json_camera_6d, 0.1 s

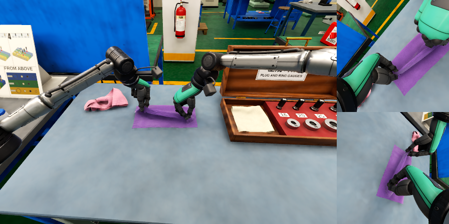R 70 13 567, 21 73 65, -96 4 27, 0, tips 16 42 125, 24 48 125, 8 52 126, -10 43 56, -22 42 51. L -99 -19 585, -5 86 50, -26 47 -84, 0, tips 15 -38 125, 24 -53 126, 4 -50 127, -10 -43 56, -22 -42 51. Base. Head 4 36. Camera 443, -1 -72 -70
{"right": {"position": [0.070, 0.013, 0.567], "rotation": [-0.168, 0.686, -0.708, -0.962, 0.041, 0.268], "gripper": 0.000, "thumb": [0.016, 0.042, 0.125], "index": [0.024, 0.048, 0.125], "middle": [0.008, 0.052, 0.126], "ring": [-0.010, 0.043, 0.056], "little": [-0.022, 0.042, 0.051]}, "left": {"position": [-0.099, -0.019, 0.585], "rotation": [0.963, 0.176, -0.204, -0.264, 0.474, -0.840], "gripper": 0.000, "thumb": [0.015, -0.038, 0.125], "index": [0.024, -0.053, 0.126], "middle": [0.004, -0.050, 0.127], "ring": [-0.010, -0.043, 0.056], "little": [-0.022, -0.042, 0.051]}, "base": [0.000, 0.000, 0.000], "head": [0.071, 0.628]}

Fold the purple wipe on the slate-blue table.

{"right": {"position": [0.071, 0.009, 0.567], "rotation": [-0.170, 0.686, -0.707, -0.962, 0.040, 0.270], "gripper": 0.000, "thumb": [0.017, 0.061, 0.117], "index": [0.021, 0.041, 0.122], "middle": [0.006, 0.041, 0.121], "ring": [-0.010, 0.043, 0.056], "little": [-0.021, 0.041, 0.052]}, "left": {"position": [-0.100, -0.021, 0.584], "rotation": [0.963, 0.176, -0.203, -0.264, 0.475, -0.839], "gripper": 0.000, "thumb": [0.017, -0.060, 0.117], "index": [0.022, -0.043, 0.122], "middle": [0.005, -0.039, 0.120], "ring": [-0.011, -0.043, 0.056], "little": [-0.021, -0.041, 0.052]}, "base": [0.000, 0.000, 0.000], "head": [0.070, 0.627]}
